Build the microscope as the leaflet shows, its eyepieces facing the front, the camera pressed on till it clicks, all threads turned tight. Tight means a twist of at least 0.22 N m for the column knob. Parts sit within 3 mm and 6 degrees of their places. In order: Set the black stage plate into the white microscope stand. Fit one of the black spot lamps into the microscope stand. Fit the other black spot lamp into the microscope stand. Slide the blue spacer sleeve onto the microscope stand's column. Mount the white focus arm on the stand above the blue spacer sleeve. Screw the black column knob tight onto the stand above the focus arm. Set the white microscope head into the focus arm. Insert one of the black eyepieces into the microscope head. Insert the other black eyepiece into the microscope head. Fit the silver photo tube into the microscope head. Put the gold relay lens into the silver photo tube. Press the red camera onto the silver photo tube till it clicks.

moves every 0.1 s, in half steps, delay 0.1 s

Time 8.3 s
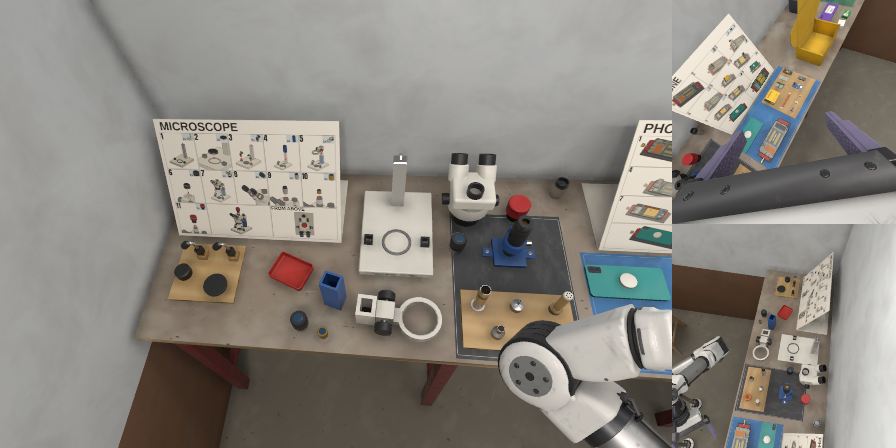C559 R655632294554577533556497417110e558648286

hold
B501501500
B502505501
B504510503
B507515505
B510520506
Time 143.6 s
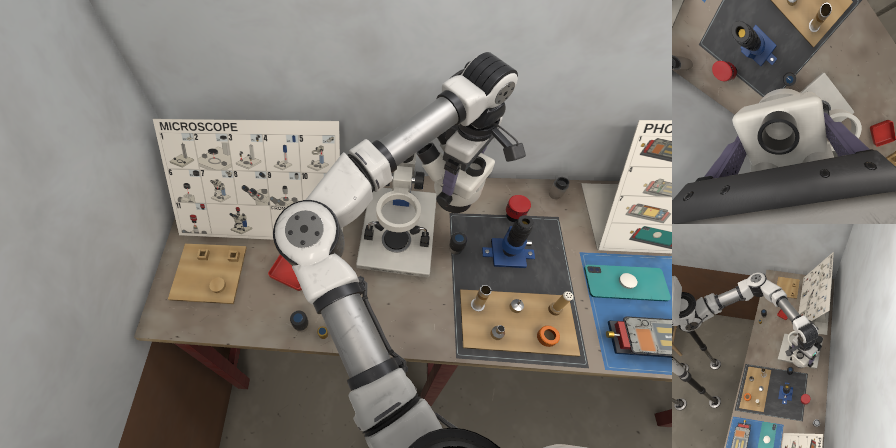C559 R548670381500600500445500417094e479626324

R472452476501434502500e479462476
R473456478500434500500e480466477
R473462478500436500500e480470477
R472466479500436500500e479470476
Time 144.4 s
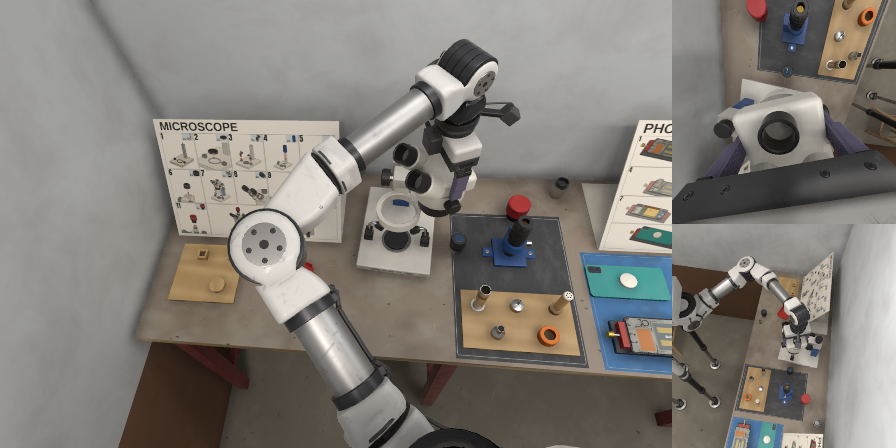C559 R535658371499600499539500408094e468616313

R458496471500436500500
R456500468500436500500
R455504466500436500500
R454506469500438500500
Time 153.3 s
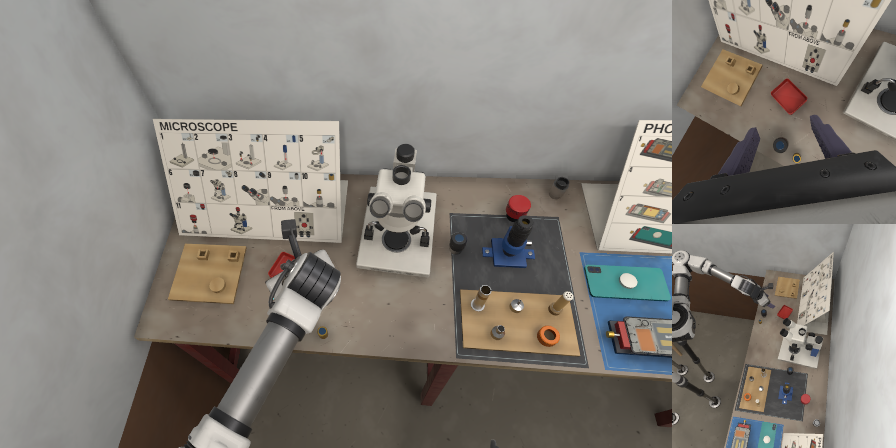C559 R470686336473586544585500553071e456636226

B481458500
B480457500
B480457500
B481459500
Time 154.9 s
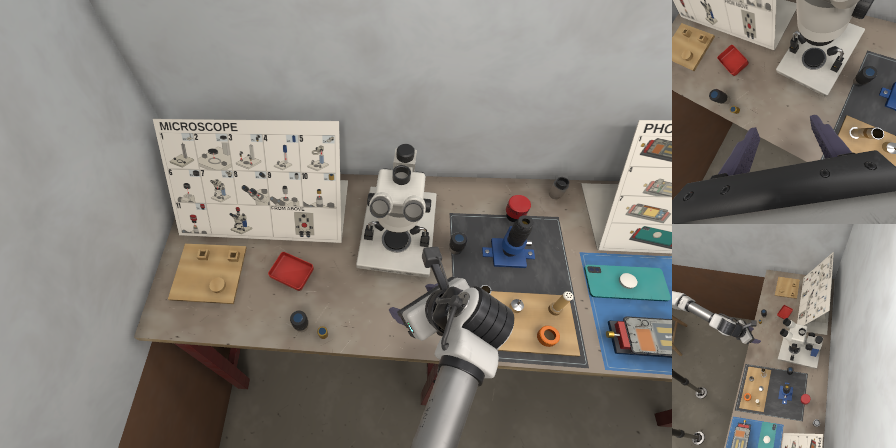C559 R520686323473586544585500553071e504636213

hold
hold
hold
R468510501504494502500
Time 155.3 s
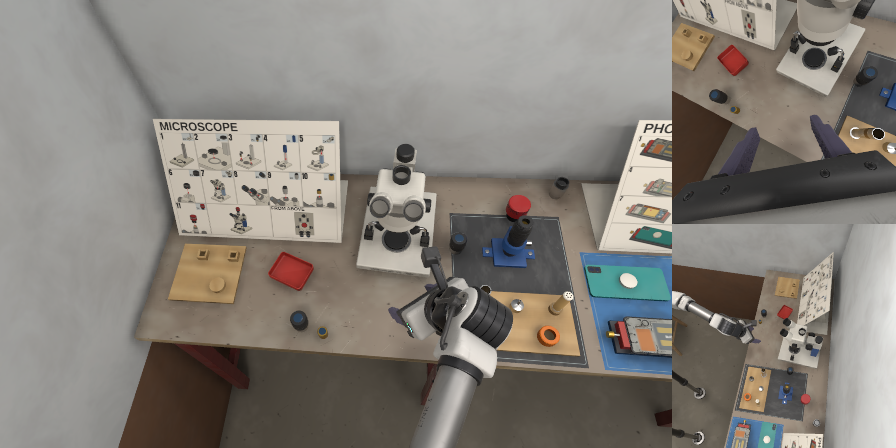C559 R520686323473586544585500553071e504636213

R432522503509486506500
R400534503512478509500
R385538503514474512500
R377540502515474514500
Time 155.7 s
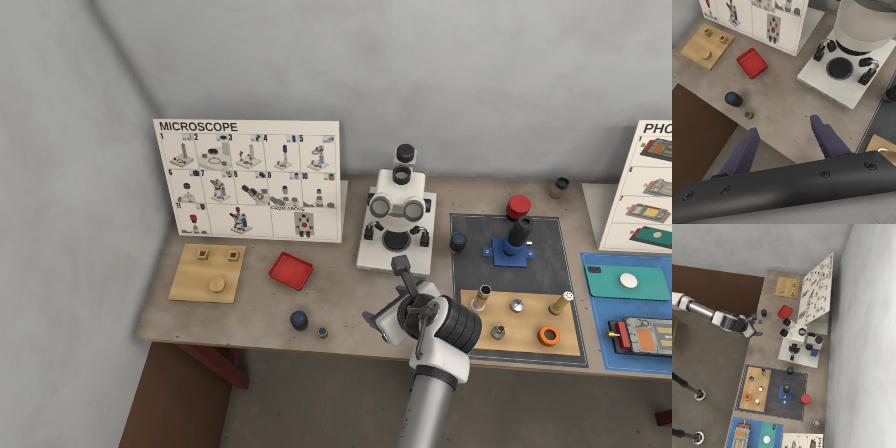C559 R501692324461580545576500565071e504642209

R377540502515474514500
R377538502514474515500
R383538500511474514500e499536506
R407540500510478513500e500534513
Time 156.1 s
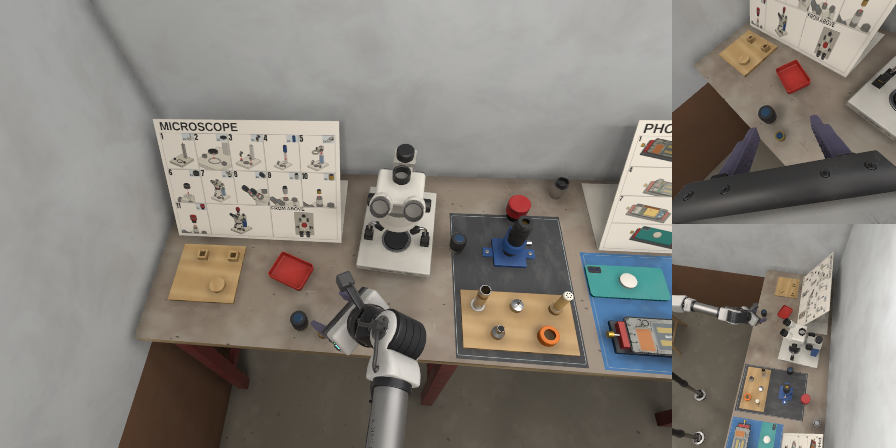C559 R476701324445572544563500578071e504651209

R433542500507484510500
R464540502
R487532500502498503500
R497518500
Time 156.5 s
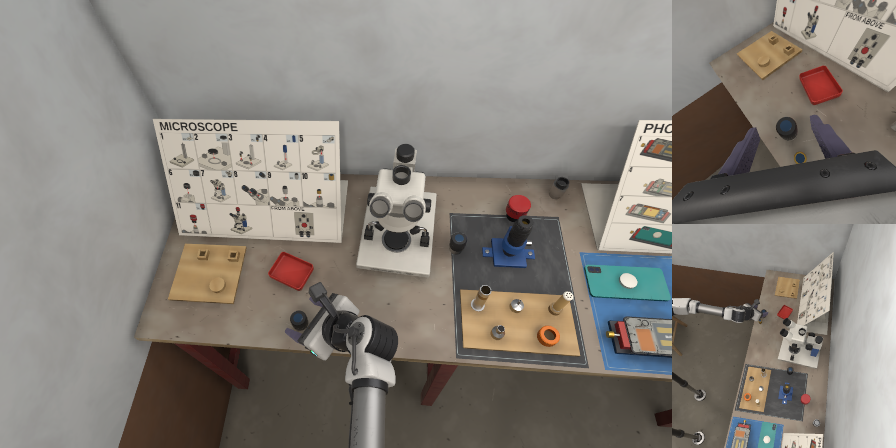C559 R466709324439568542557500582071e504658210

R500506500
hold
hold
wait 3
R487514510500500500488
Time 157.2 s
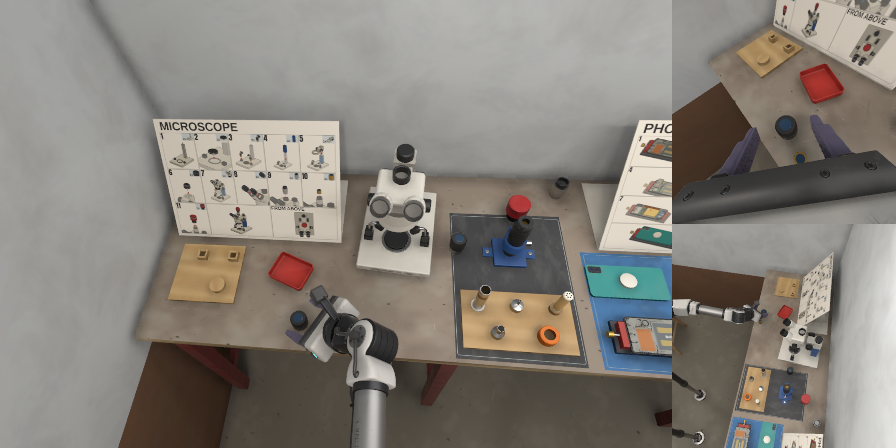C559 R466710324439567542557500582071e504659210

R475530516499500498483
R476542515
R487544510
R492536503
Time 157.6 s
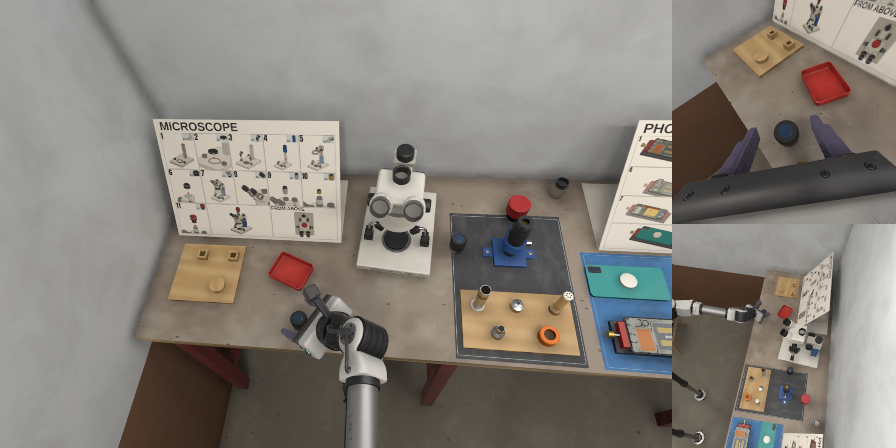C559 R462717327440568542557500582068e504663214

R498524501
R500512500
Re498496504
hold
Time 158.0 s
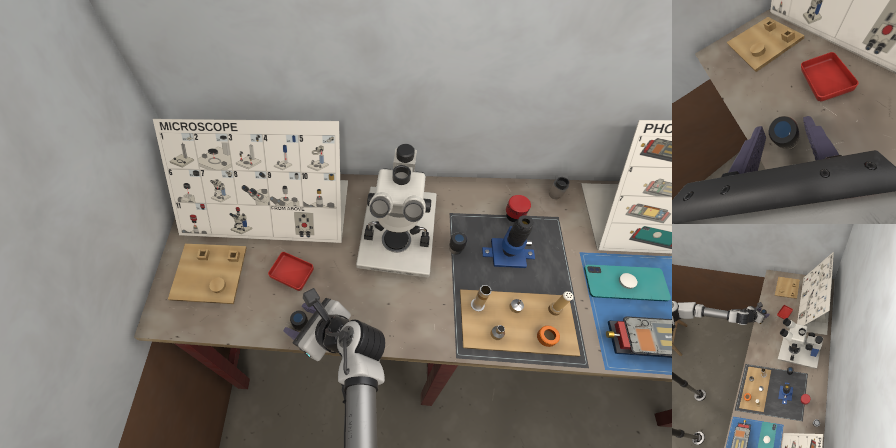C559 R462721328440568542557500582054e505665214

R500500500500500500460
R500500500500498500460
R500500500500498500460
hold
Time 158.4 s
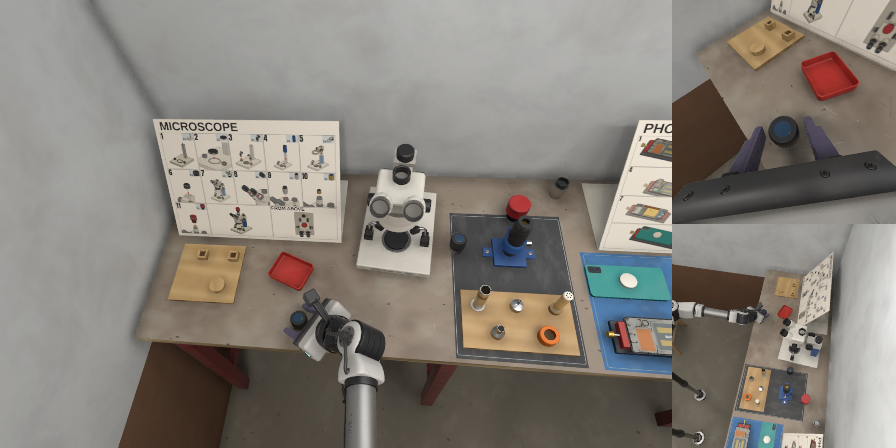C559 R462721328439568541556500583054e504664215

R500498500500500500460
R500500500500500500464
hold
R500500500
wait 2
R504466502501502502500
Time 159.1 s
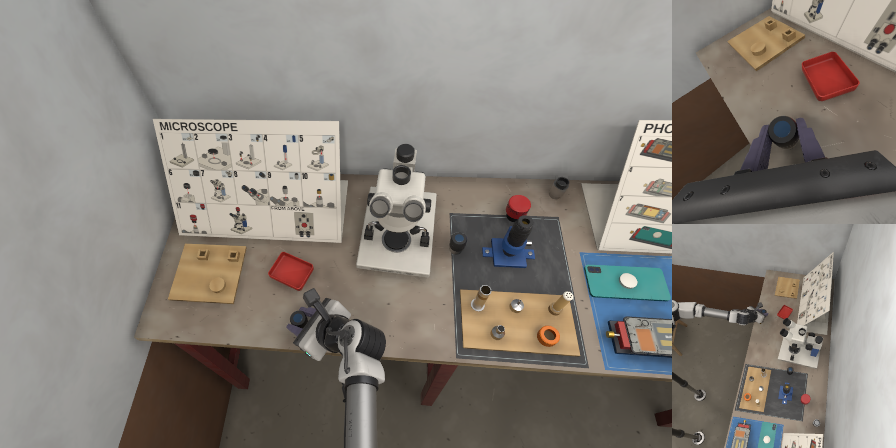C559 R462721328439568541556500583035e504664215

R512432506505506504500
R534406515515516506500
R556394525526526508500e506478455
R572392536534538509500e510486447
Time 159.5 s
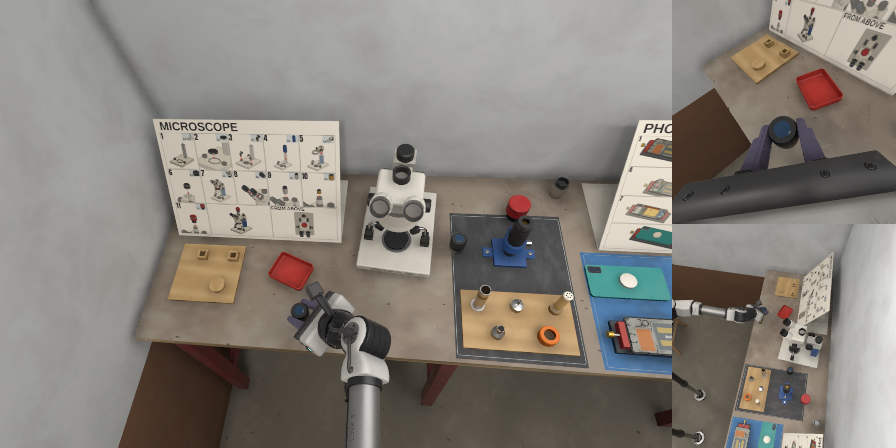C559 R467706330441562551563496578035e505659208

R577396542542546509500e516508448
R577400542545548506500e519524448
R574406539546546505500e518532461
R572416533547538502500e522566473
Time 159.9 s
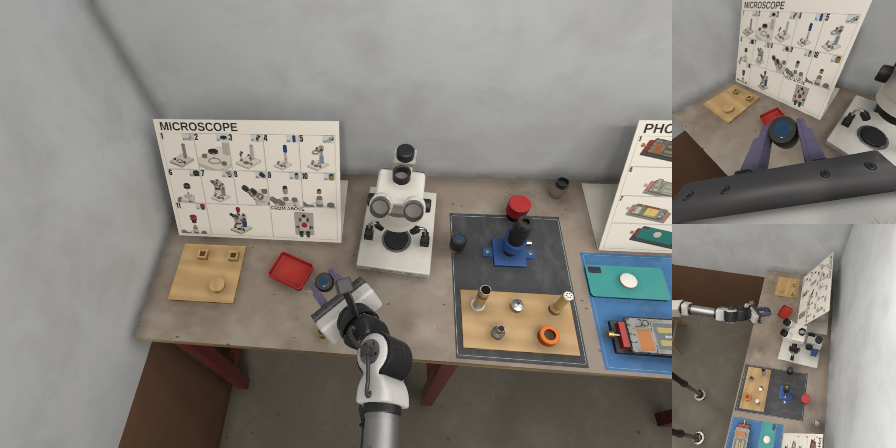C559 R483684338460539583584480550035e508662198

R566424525544530499500e529598488
R552438516538520497500e529594498
R542452509529512496500e526578508
R532466506522508496500e523562510
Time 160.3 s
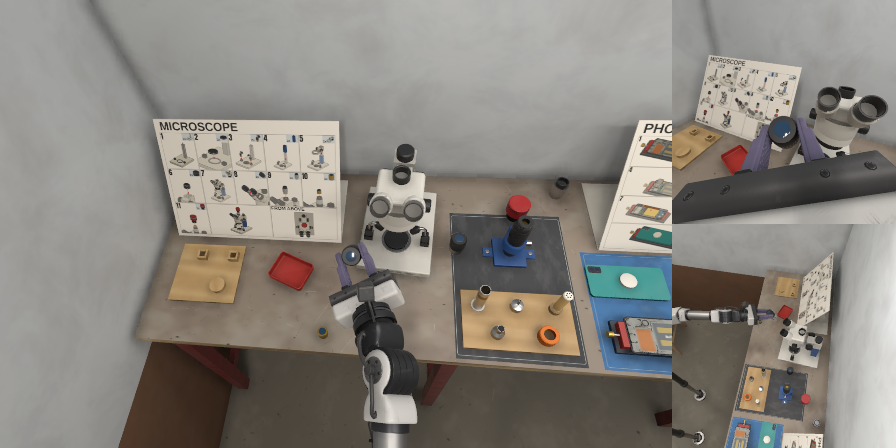C559 R496669343477512597591468526035e513680198

R521476504516506498500e517546510
R511488502
R504496502
hold
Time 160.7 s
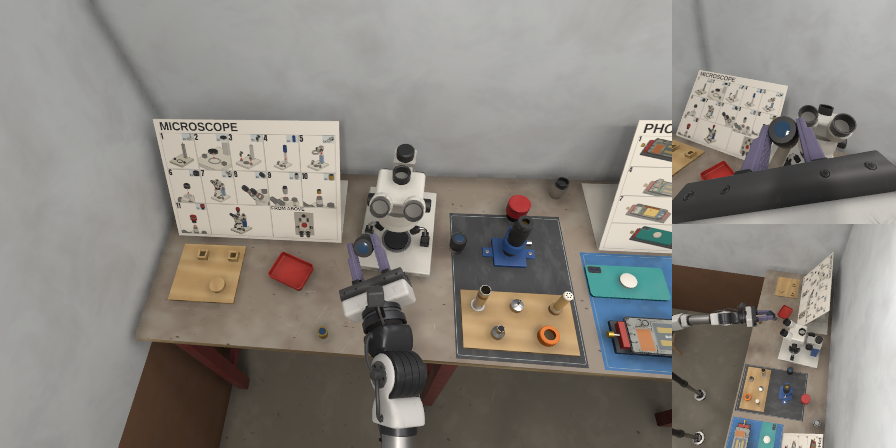C559 R500664344481504598592465519035e516686199

R500500500
hold
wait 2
R508486517502500499500
R518472534
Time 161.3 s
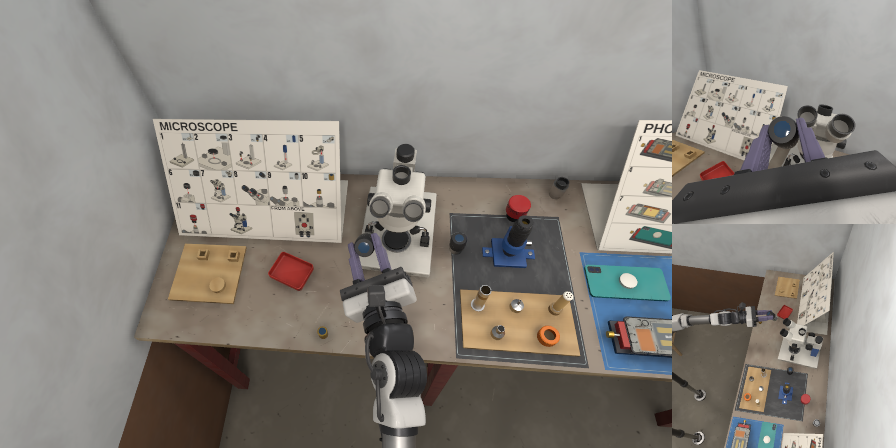C559 R500664344480504598591465520035e515686200

R524464542
R522464543502498499500
R518476537e492506549
R513494528e497506532
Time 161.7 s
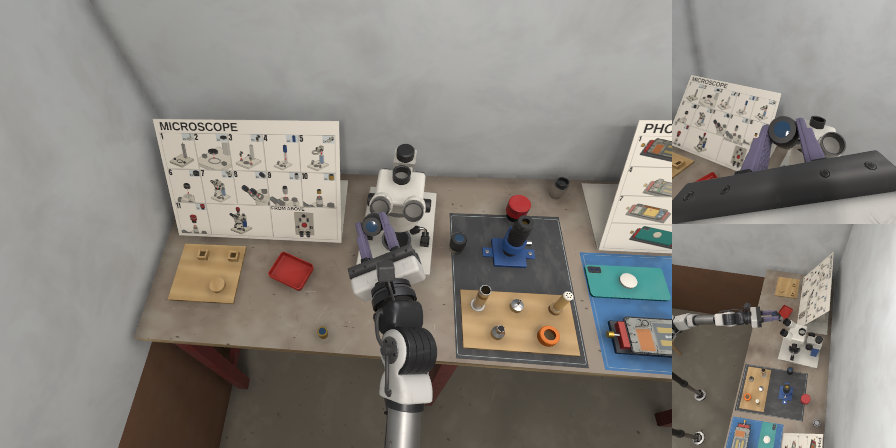C559 R505657353480503598591464520035e513687212

R505500514
R501502504
hold
hold
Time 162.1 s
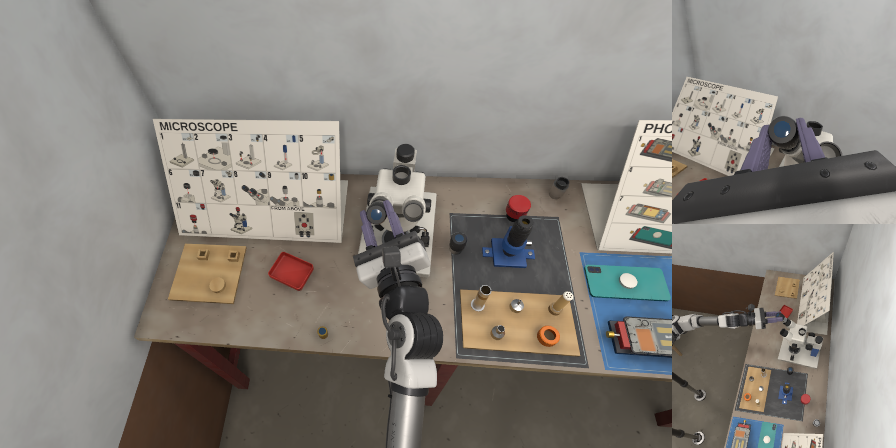C559 R506657356480503598591464520035e513688214

hold
R500502503
R502506506
R502508509
R500508507
R502506506
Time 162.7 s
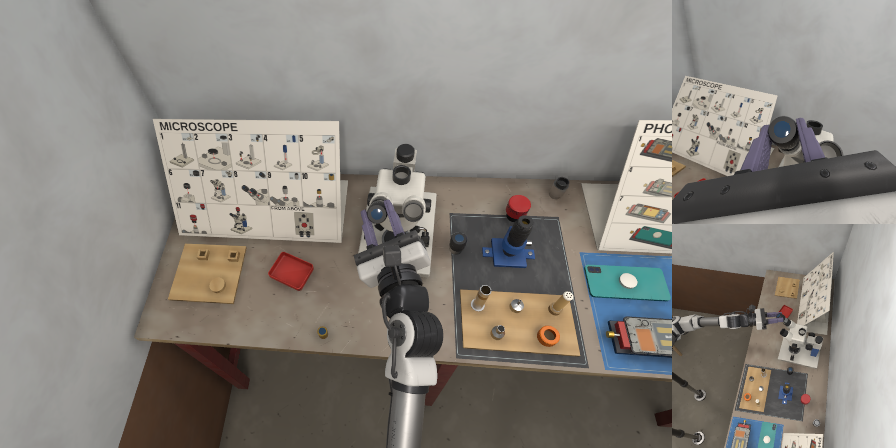C559 R506658357480503598591464520035e513689215

R502506506
R500508507
R502508509
R502506509
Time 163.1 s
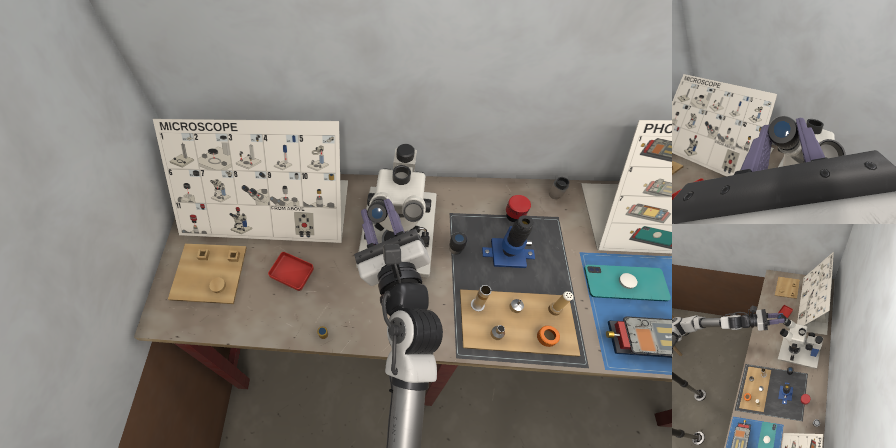C559 R506660358480503598591463520035e514691217

R500506507
R502506506
R502506506
R501504504
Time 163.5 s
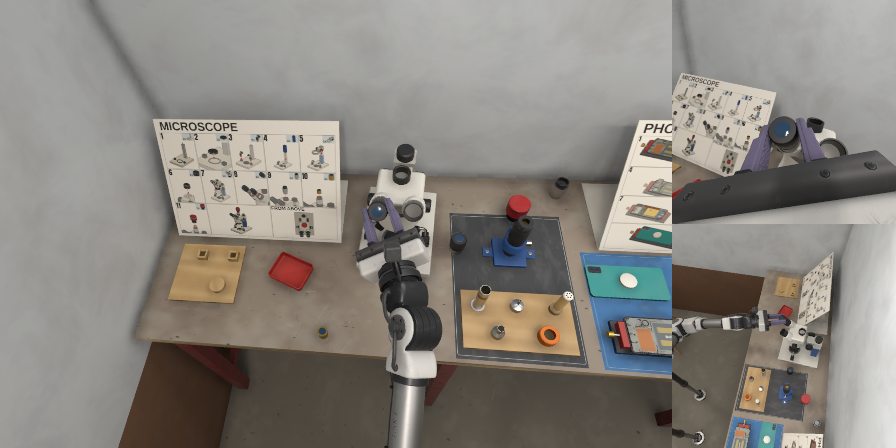C559 R507661360480503598591464520035e514692218

hold
hold
R500504503500500500515
R500504500e507512502
Re506512505
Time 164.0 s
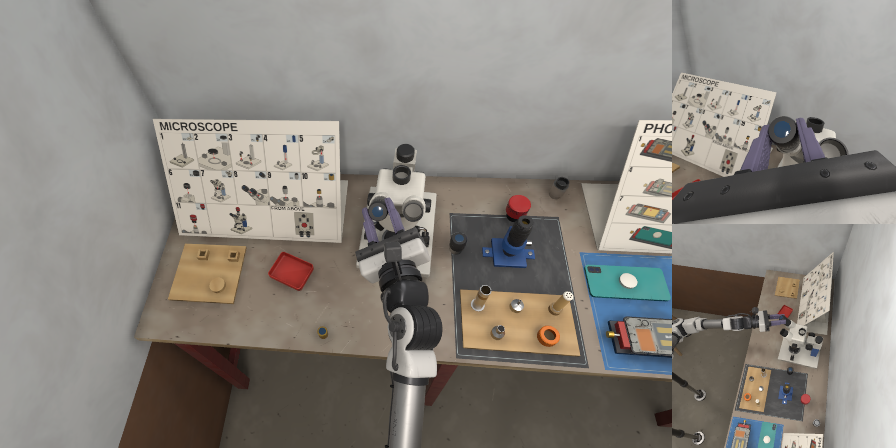C559 R507661360480503598591464520035e515693218

hold
hold
hold
hold
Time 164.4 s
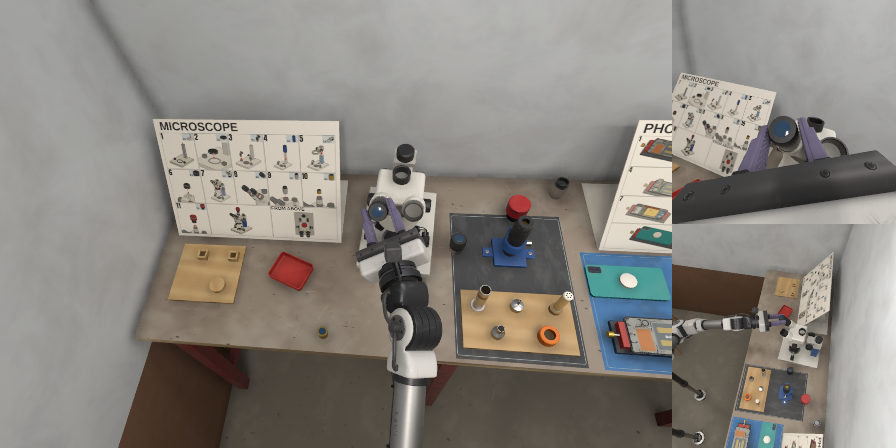C559 R507662360480503598591464520050e515694219

hold
hold
hold
R500488477e509510488
R501478454e513512470
